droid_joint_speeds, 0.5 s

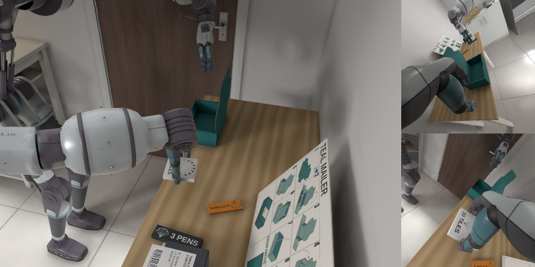R joints 85 50 -73 87 108 -71 -70, 699 -219 908, 0 0 -100, -15 99 0, 89, tips 21 3 153, 30 112 154, 6 113 155. L joints 123 74 -118 106 123 -41 -62, 638 343 983, 13 -5 -99, -31 95 -9, 56, tips 21 -20 153, 30 -96 155, 6 -97 155. Torso joints 497. Base. Camera 938 -922 1593, -19 77 -60, 97 25 2

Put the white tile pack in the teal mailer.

[0.05, -0.24, -0.09, 0.18, -0.21, 0.20, 0.51, 0.38, 0.000, 0.000, 0.000, 0.000, 0.000, 0.000, 0.000, 0.000, 0.000, -0.05, -0.10, 0.09, -0.14, 0.19, -0.26, -0.44, 0.52, 0.000, 0.000, 0.000, 0.000, 0.000, 0.000, 0.000, 0.000, 0.000, -0.001, 0.000, 0.000, 0.000]
